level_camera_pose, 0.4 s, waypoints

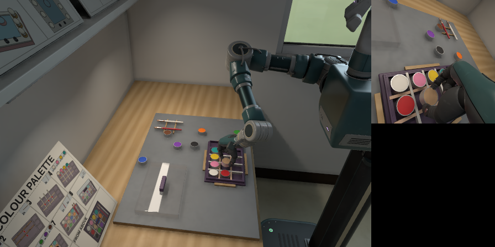R 164 731 802, 0 100 0, -61 0 79, 19, tips 15 23 124, 15 68 125, 6 45 62, -10 42 56, -22 41 51. Base. Camera 798, 1 57 82, 100 -1 0
R541683450500600500439500579019t500500500i500500500m500500500r500500500l500500500 B500500500

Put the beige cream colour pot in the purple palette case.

R541684450500600500439500579003t501518495i503484495r499500501
